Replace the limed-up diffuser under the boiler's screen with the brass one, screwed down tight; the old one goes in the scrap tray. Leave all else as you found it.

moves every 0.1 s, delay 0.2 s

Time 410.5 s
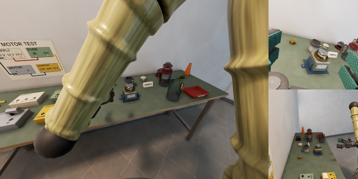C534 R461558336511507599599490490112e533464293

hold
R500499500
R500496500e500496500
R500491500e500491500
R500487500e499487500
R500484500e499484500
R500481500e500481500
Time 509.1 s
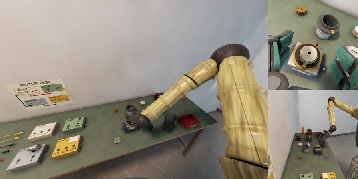C533 R496647372471566569592500540075e599523346

R496520508e492517510
R498516504e494512507
R499510501
hold
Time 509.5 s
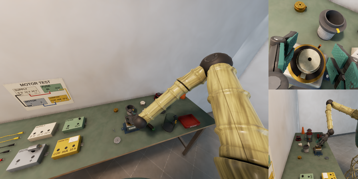C534 R494658378471566569592500540068e594534352

hold
R500499499500500500460
R499500500500500500460
R499500500500500500460
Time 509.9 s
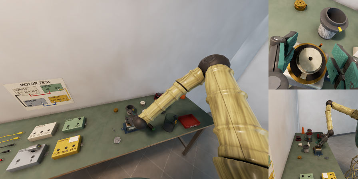C534 R494659378471566569592500540066e594535352

R500500500500500500460
R500500500500500500490
R500500500500500500490
R500500500500500500490
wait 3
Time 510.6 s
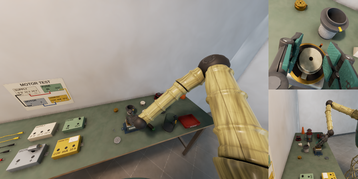C534 R493659378471566569592500540050e594535352

hold
R504486501
R510471501500502500500
R525465502500505499500
R537466503500507500500e531469473
R543468505500508500500
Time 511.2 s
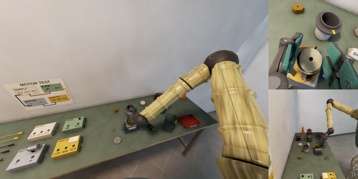C534 R499649378473567570593499536050e600527347

R544470505500508500500
R545472505500508500500
R545474505500509500500e535480465
R547479505500509500500e533484465
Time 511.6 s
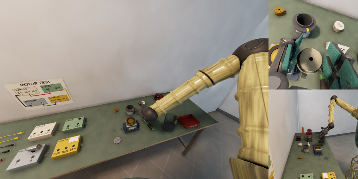C534 R518636381481566572597500526050e617516332

R548483505500508499500
R550488506500508499500
R552492506500509500500
R553495506500509500500e533503467
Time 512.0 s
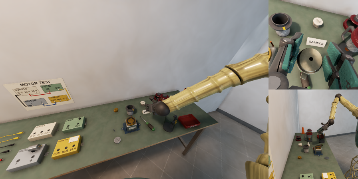C534 R540629383490567574599500514050e633511317

R553497505500509499500e530504468
R552499505501509499500e529507469
R553499506501509500500e528507468
R554499506500509500500e527508468
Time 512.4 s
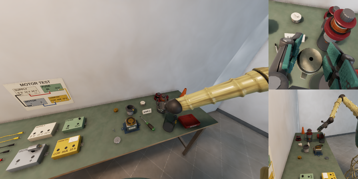C534 R563628385499566575600500501050e648514302

R553500505500508499500e524509469
R552502505500508499500
R550505506500509499500
R548510506500509499500
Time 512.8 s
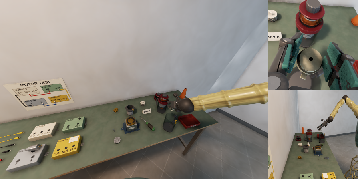C534 R586628388508567574599500489050e659518287

R546516505500509500500
R543522504500508500500e514519490
R541527504500508499500
R539532504500509499500
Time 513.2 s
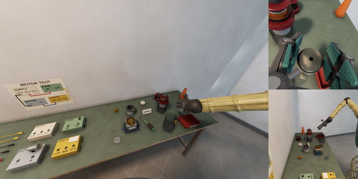C534 R607635390517567572597501476050e666526281

R537536504500509500500
R537538503500508500500
R536537503500508500500
R536537503500508500500e505524506
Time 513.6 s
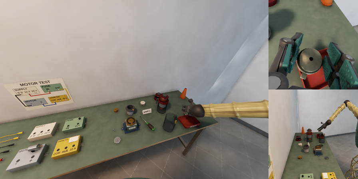C534 R624651392527567569593500464050e671539281

R533534503500508499500e503521508
R519520501e502512504
R505506500e501504501
R499498499e500500500
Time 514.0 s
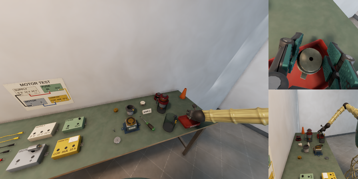C534 R637665393534567566589500455050e673547283

Re499499501
hold
hold
R499514496
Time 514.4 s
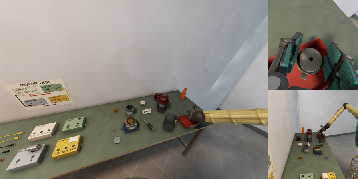C534 R638665393534567566589499455050e673547283

R499528493
R499531494
R499526498
R499517499
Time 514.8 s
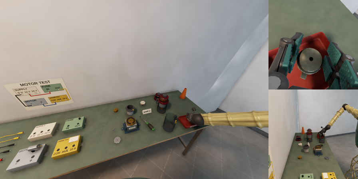C534 R637675392534567566589499454050e673553287

R499510499
hold
R499502499
R500502499500501501500
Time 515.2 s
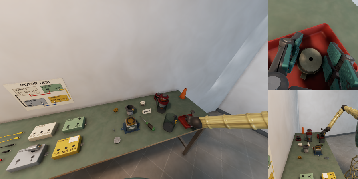C534 R637680392534566566589499455050e672556290

hold
R500502499500500501516
hold
hold
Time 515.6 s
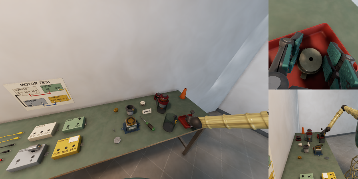C534 R637680392535566566589499454050e672555290

hold
hold
hold
hold
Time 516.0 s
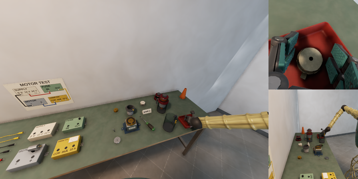C534 R637681392534567566589500454066e672556290

hold
R499484500e502491492
R499468500e504484484
R497459500500498500500e504481480
R494459500500496500500e505482477
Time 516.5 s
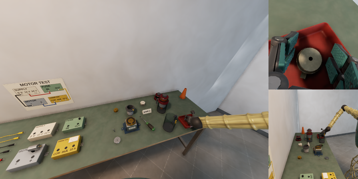C534 R637676391534567566589500454066e673552285

R491460502500493500500e507488473
R488462503499491500500
R487462503499490500503e495466487
R485457503499488500500e487452491
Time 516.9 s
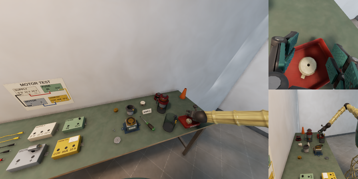C534 R635659392528567569592500462066e675545275

R482452504499486500500e483447490
R478452504499485500500
R475455504498485500500
R471462506498485500500
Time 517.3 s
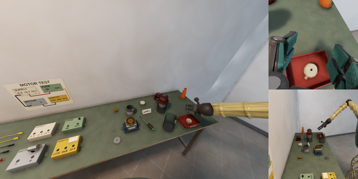C534 R627639393514568572598500481069e668524271

R466470508498485500500
R461480509498485500500
R455487510499485500503
R449493511499485500500
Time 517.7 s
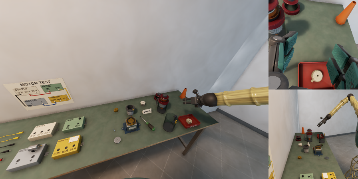C534 R617625396500570572600500500069e660508272

R446497511498484500500
R445499512498484500500
R444500512499484500500
R444501511499485500500
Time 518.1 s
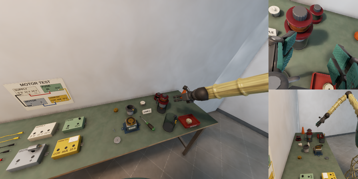C534 R592621401482572567596499526072e645499287

R445500511499485500500
R445499511499484500500
R444500511499484500503
R444500511499485500500
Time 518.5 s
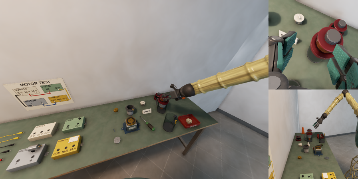C534 R568621406468573560588499548072e632495301

R445500511499485499500
R445500511499484499500
R444500511499484499500
R445500511499485499500e460501527
